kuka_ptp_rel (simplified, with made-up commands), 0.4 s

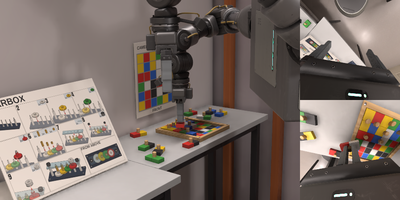R joints 87 84 -104 125 -76 -10 -40, 316 -495 80, 0 0 -100, -18 -98 0, 12. L joints 130 11 -102 123 -64 31 -155, 382 64 330, 0 0 -100, 0 100 0, 110. Torso joints 771. Base. Camera 415 1119 539, 1 -97 -23, -100 0 -3

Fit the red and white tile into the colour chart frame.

R: PTP_REL {A1 -2.91, A2 6.28, A3 1.31, A4 -0.15, A5 1.49, A6 -0.45, A7 -43.66}
R: GRIP(0.0)
L: PTP_REL {A1 -0.03, A2 0.00, A3 -0.04, A4 -0.06, A5 -0.01, A6 0.00, A7 -0.08}
